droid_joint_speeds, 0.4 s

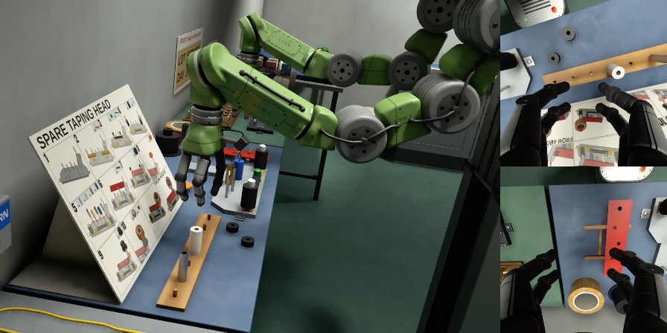R joints 17 15 54 40 126 140 18, 571 -352 129, -1 0 -100, 0 100 0, 77, tips 18 -46 147, 18 47 147, -18 46 147, -18 -46 147. L joints 8 18 32 64 117 152 3, 574 264 106, -1 -1 -100, 27 96 -1, 42, tips 19 29 146, 18 -29 147, -18 -28 147, -18 28 147. Torso joints 781. Base. Camera 416 1180 525, 7 -93 -35, -98 -12 13

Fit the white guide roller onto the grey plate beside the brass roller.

[0.00, 0.00, 0.00, 0.00, 0.00, 0.00, 0.00, 0.39, 0.000, 0.000, 0.000, 0.000, 0.000, 0.000, 0.000, 0.000, 0.000, 0.000, 0.000, 0.000, 0.26, 0.13, -0.18, -0.12, 0.30, -0.38, -0.47, 0.67, 0.000, 0.000, 0.000, 0.000, 0.000, 0.000, 0.000, 0.000, 0.000, 0.000, 0.000, 0.000, 0.000, 0.000, 0.000, 0.000]
